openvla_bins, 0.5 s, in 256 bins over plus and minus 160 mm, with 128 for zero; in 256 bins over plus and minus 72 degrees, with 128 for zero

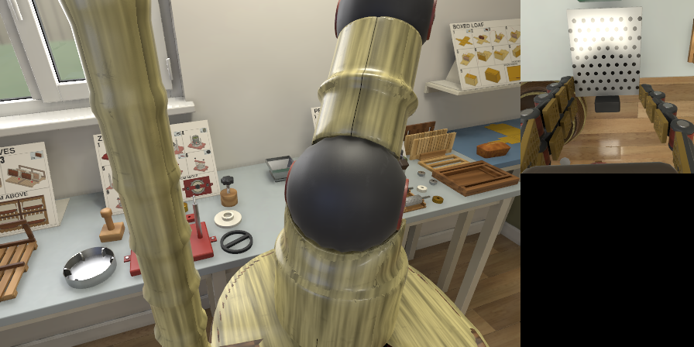R 381 84 1050, 4 88 48, 95 -18 26, 73. Base. Camera 690, -4 -88 -48

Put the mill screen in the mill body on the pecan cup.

119 119 155 128 128 128 129 128 128 128
